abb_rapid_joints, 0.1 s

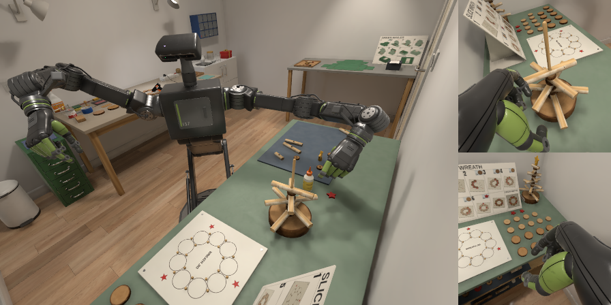R joints -20 130 29 87 139 -52 21, 521 -298 378, 1 43 -90, 100 0 1, 18, tips 15 23 124, 15 70 125, 6 43 75, -10 40 66, -21 39 60. L joints 82 59 -61 46 116 -96 -42, 510 435 188, -27 -33 -90, -75 66 -2, 33, tips 16 -13 113, 16 -77 109, 7 -44 74, -10 -40 66, -22 -39 60. Torso joints 319. Base. Camera 1058 116 671, -84 2 -55, 9 99 -9
T_ROB_R: MoveAbsJ [-19.6,129.8,28.9,86.8,138.9,-52.0,20.5], vmax, fine, tool0;
T_ROB_R: g_MoveTo 18.2;
T_ROB_R: Set_thumb [14.9,23.5,124.1];
T_ROB_R: Set_index [15.3,69.9,125.3];
T_ROB_R: Set_middle [6.2,43.5,74.7];
T_ROB_R: Set_ring [-9.7,40.1,66.0];
T_ROB_R: Set_little [-21.2,39.3,59.6];
T_ROB_L: MoveAbsJ [81.7,58.6,-61.0,45.6,116.3,-96.2,-41.6], vmax, fine, tool0;
T_ROB_L: g_MoveTo 32.7;
T_ROB_L: Set_thumb [15.8,-12.8,113.0];
T_ROB_L: Set_index [16.2,-77.1,108.6];
T_ROB_L: Set_middle [6.7,-43.8,74.5];
T_ROB_L: Set_ring [-9.8,-40.4,65.8];
T_ROB_L: Set_little [-21.5,-38.8,59.6];
Set_torso [319.1];
Set_base [0.0,0.0,0.0];

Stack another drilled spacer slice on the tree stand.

T_ROB_R: MoveAbsJ [-19.6,129.8,28.9,86.7,138.9,-52.0,20.5], vmax, fine, tool0;
T_ROB_R: g_MoveTo 17.9;
T_ROB_R: Set_thumb [14.8,23.7,124.4];
T_ROB_R: Set_index [15.1,70.1,125.3];
T_ROB_R: Set_little [-21.0,39.3,59.7];
T_ROB_L: MoveAbsJ [76.6,65.1,-59.2,48.0,118.8,-99.3,-47.6], vmax, fine, tool0;
T_ROB_L: g_MoveTo 26.5;
T_ROB_L: Set_thumb [15.8,-17.8,106.0];
T_ROB_L: Set_index [16.2,-74.1,107.6];
T_ROB_L: Set_middle [6.6,-43.5,73.8];
T_ROB_L: Set_ring [-9.8,-40.3,65.6];
T_ROB_L: Set_little [-21.1,-38.9,58.9];
Set_base [0.0,-0.1,0.0];
